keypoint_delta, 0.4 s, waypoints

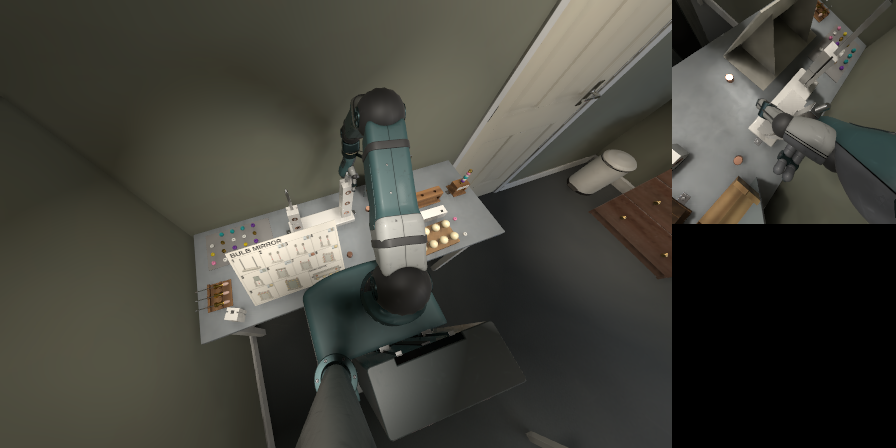R 91 780 647, 58 80 15, -76 60 -24, 0, tips 92 68 76, 20 39 112, 5 40 110. Base. Head -18 62. Camera 1028, 0 88 47, 100 0 0

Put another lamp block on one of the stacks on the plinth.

R501502498502497502495502500t508490497i500501501m500500500 B500500500
